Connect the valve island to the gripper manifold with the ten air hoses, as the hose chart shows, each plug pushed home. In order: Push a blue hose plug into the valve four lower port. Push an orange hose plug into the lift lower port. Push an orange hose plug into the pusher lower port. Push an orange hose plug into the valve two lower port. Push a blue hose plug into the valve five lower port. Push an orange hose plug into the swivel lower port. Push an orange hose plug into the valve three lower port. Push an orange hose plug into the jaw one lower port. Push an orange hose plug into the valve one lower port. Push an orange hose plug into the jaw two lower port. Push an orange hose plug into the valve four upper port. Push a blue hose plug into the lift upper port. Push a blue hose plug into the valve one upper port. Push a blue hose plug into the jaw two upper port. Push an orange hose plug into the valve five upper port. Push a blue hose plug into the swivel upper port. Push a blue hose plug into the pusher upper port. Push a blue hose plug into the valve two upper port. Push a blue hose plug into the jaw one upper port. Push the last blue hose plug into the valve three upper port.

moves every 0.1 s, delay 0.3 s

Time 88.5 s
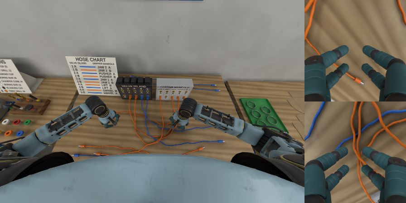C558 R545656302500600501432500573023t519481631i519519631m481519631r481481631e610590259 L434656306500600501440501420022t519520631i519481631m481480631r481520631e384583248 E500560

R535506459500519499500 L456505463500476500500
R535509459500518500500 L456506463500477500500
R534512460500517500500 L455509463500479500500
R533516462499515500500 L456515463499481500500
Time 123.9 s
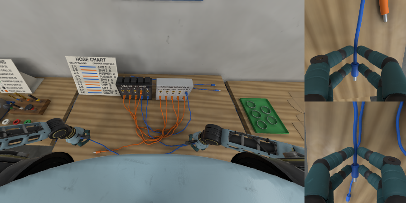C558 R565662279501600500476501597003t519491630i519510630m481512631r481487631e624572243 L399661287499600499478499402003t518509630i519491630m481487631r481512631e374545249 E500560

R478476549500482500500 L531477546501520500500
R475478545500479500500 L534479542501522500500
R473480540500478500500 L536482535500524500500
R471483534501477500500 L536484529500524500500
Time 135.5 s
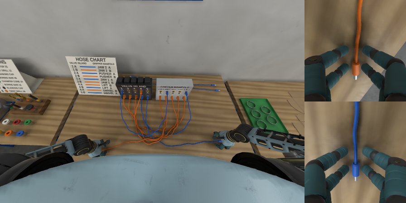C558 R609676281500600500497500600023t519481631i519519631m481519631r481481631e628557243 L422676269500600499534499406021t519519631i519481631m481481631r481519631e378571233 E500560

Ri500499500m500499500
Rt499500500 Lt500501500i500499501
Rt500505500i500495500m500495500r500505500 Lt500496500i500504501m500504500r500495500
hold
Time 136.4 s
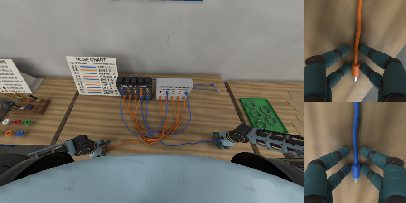C558 R610676281500600500498500600014t519485631i519515631m481516631r481485631e628557243 L422676270500600500534500406015t519514631i519483631m481485631r481515631e378571233 E500560

Rt500511494i500482491m500480490r500520490 Li500505500
Rt500519489i500471482m500467481r500532481 Lt500492497i500512495m500514495r500486495
Rt500515492i500477487m500473486r500526486 Lt500485492i500522488m500525488r500475487
Rt500519490i500473483m500469482r500531482 L499502500t500484492i500523487m500527487r500473486
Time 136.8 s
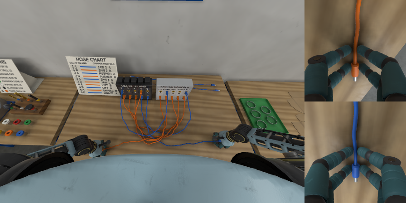C558 R610676281501600500498500600004t519490631i519510630m481515631r481487631e628557243 L422676270500600499534499406007t519510631i519487631m481485631r481514632e378571233 E500560

Rt500520489i500471482m500467481r500532480 Lt500487494i500519490m500522490r500477489
R500500500 L499500501m500522489r500477489
R499494500 L501493503501501500500
R498487503500498500500 L503483508501503500500
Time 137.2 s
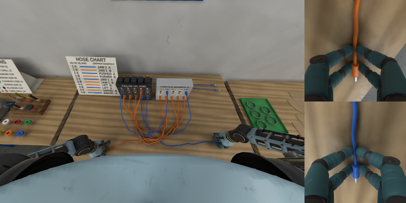C558 R609676281501600500498500600003t519490630i519509630m481513630r481489630e628557243 L422676270500600499534499406003t519508630i519489630m481488631r481513631e378571233 E500560

R492479512500496500500r500532481 L510476521500507500500
R485475521500492500500i500472483m500468481r500531481 L518474534500511500500
R480474528500490500500t500519490 L523474544500514500500m500521490
R477473533500488500500m500469482 L526473549500516500500r500478489
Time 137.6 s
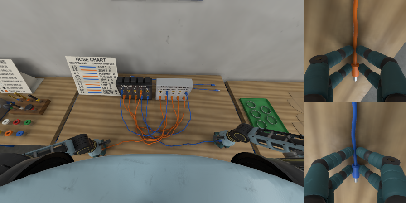C558 R609673282501600500496500600003t519490630i519509630m481513631r481489631e628555243 L423672272499600500531500405003t519508630i519489630m481488631r481513631e377569235 E500560

R475473536500488500500r500531482 L527473551500517500500
R474473536500487500500i500473484 L528473551500517500500
R474474535500486500500 L529473551500518500500i500518491
R472474534500485500500r500530482 L530474549500519500500
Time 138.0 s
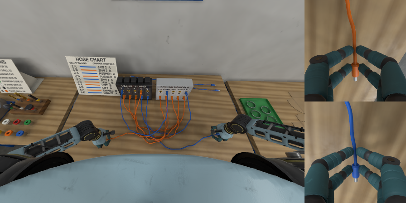C558 R602664292501600500484500599003t519490630i519509630m481513631r481489631e628556245 L431663287499600499515499401003t519508630i519489630m481488631r481513631e381579238 E500560

R470475533500484500500 L533475546501521500500
R468477531500484500500 L535476542501522500500t500488494
R465479528500483500500t500518491m500470483 L536478536501523500500
R463481524501481500500i500474485e489525520 L536481530500524500500
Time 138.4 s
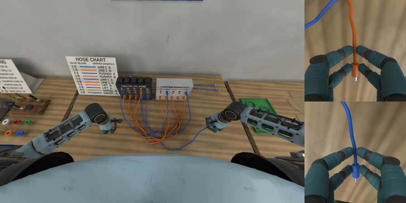C558 R594656302501600500470501595002t519490630i519509630m481513631r481489631e627560246 L440656302499600499496499400003t519508630i519489630m481488631r481513631e387589246 E500560

R462483520501481500500r500530483e488522522 L536485524500524499500
R462485517501480500500e486522522 L535488518501524499500
R462488513500480500500r500529483 L535490513501524499500
R461490510500480500500 L535491510501524500500
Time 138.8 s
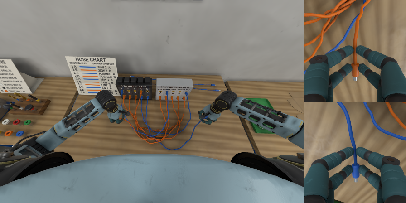C558 R581649313501600500449500586002t519490630i519509630m481513631r481489631e623570253 L453648314498600499467499406003t519508630i519489630m481488631r481513631e399597262 E500560

R461492508500481500500m500471484 L535492509501524500500
R462492508501481500500i500475485 L534493509501524500500
R462493508501481500500 L534493509500524500500
R462493508501480500500t500517491 L534493508500524500500
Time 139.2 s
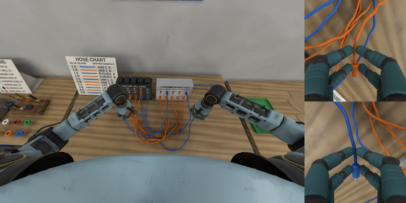C558 R569646317501600500431501572002t519490630i519509630m481513631r481489631e618578260 L465645319498600500442499418003t519508630i519489630m481488631r481513631e407599270 E500560

R462493508500480500500 L534493508500524500500
R462493508500481500500 L533493509501525499500
R462492508500481501500 L533493509501524499500
R463492509501481501500 L532493510501524499500
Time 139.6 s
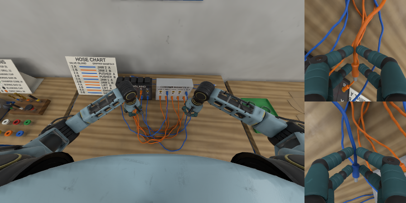C558 R557643320501600501416500555002t519490630i519509630m481513631r481489631e612583267 L477643322498600501422499437003t519508630i519490630m481488631r481513631e415599278 E500560

R467495512501480500500 L531494511500524500500
R472498516501480500500 L527496514500524500500
R480504523500480500500 L521501520501524500500
R488508530500481501500 L513506527501524499500
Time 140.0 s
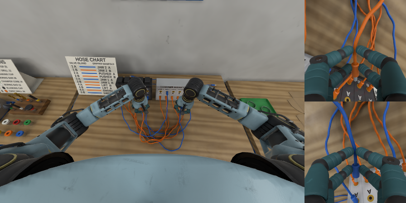C559 R546641323501600501407500538002t519490630i519509630m481513631r481489631e606586273 L486642325499600501409500458003t519508630i519490630m481488631r481513631e421598283 E500560

R495512535500483500500 L506511534501524499500
R500512538501485500500 L501513538500522499500
R501509535501490500500 L499511538501516500500
R502506528501494500500 L498508534501510500500
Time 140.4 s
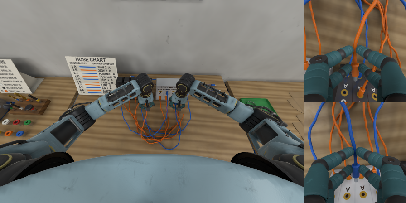C559 R540644333500600501401500514002t519490630i519509630m481513631r481489631e597587282 L493643333499600502401499488003t519508630i519490630m481488631r481513631e430594291 E500560

R501503517 L498503522
L499501511
hold
R500499499
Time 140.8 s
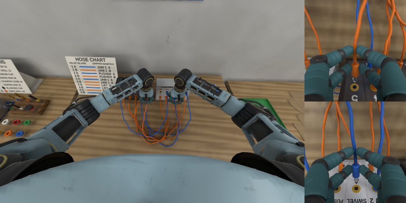C559 R540646343500600501400500504002t519490630i519509630m481513631r481489631e592586286 L493646344499600501400499503003t519508630i519490630m481488631r481513631e435590294 E500560

hold
hold
hold
hold
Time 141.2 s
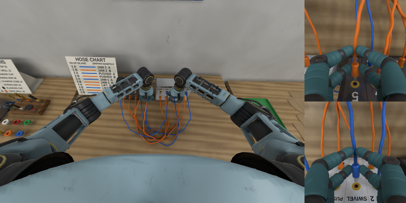C559 R541646344500600502400500504002t519490630i519509630m481513631r481489631e592586286 L493646346500600502400499504003t519508630i519490630m481488631r481513631e435590295 E500560

R499499498 L498499499
hold
hold
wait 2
R500499504 L500500503500501500500i500518491
